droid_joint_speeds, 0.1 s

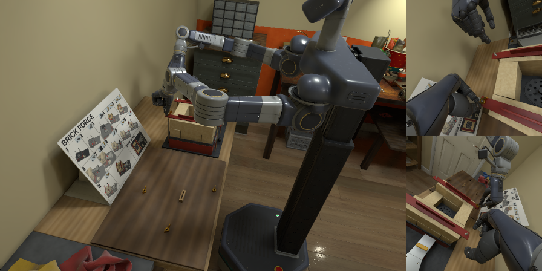R joints 31 88 -76 44 115 -92 -74, 591 -188 243, -6 0 -100, 0 100 0, 29, tips 15 17 124, 15 77 126, 6 44 74, -10 41 66, -21 39 60. L joints 17 94 -98 69 90 -49 8, 606 -3 193, 0 6 -100, -71 70 4, 0, tips 15 -37 125, 17 -51 125, 7 -44 67, -10 -41 59, -21 -41 53. Torso joints 599. Base. Camera 279 982 832, 12 -80 -59, -98 -20 8

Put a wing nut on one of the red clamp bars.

[0.00, 0.00, 0.00, 0.00, 0.00, 0.00, 0.00, 0.71, 0.000, 0.000, 0.000, 0.000, 0.000, 0.000, 0.000, 0.000, 0.000, 0.000, 0.000, 0.000, 0.000, 0.000, 0.000, 0.00, 0.00, 0.00, 0.00, 0.00, 0.00, 0.00, 1.00, 0.000, 0.031, 0.001, 0.000, 0.000, 0.000, 0.000, 0.000, 0.000, 0.000, 0.000, 0.000, 0.000, 0.000, 0.000, 0.000, 0.000, 0.000, 0.00]
